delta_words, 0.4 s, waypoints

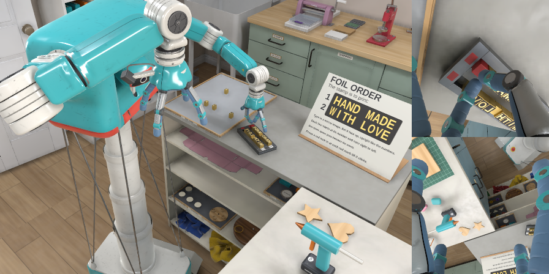R -69 466 696, 0 100 0, 37 0 93, 126, tips 0 -73 123, 72 0 123, 0 72 123, -72 0 123. L 208 933 1339, 0 100 -1, 90 0 44, 0, tips 0 7 123, 93 0 112, 0 -7 122, -90 0 113. Base. Camera 990, 0 61 79, 100 -1 0

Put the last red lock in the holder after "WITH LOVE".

R right 0r500500500 L left 82 up 13 away 122 ccw 18 open 26t500514501i503500497m500487501r494500496 B500500500
